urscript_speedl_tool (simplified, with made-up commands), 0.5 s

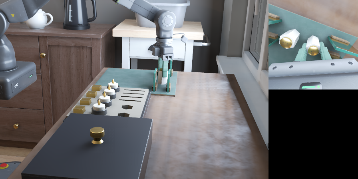R 127 410 1430, 0 100 0, 28 0 -96, 33. Base. Camera 464, 0 32 95, 100 -1 0

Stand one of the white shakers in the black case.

speedl(in_tool([-0.004, 0.005, -0.081, 0.00, 0.00, 0.00]), a=5)
rq_move(186)
set_base([0.000, 0.000, 0.000])
